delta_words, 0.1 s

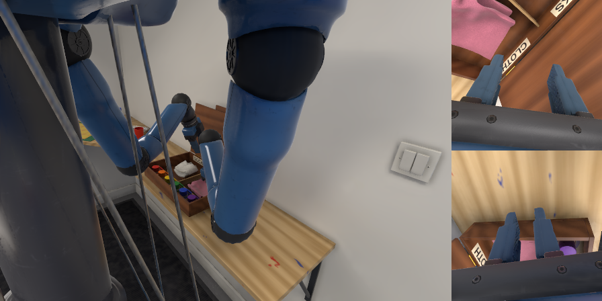R -1 509 767, 16 98 15, -74 22 -64, 22. L -94 424 1003, 31 91 28, 24 -36 90, 58. Base. Camera 627, 2 40 91, 100 -5 0

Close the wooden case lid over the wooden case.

R right 22 up 5 near 38 tipnear 2 tipleft 2 L right 17 up 52 away 25 tipnear 4 ccw 15 tipright 6 open 11 B500500500
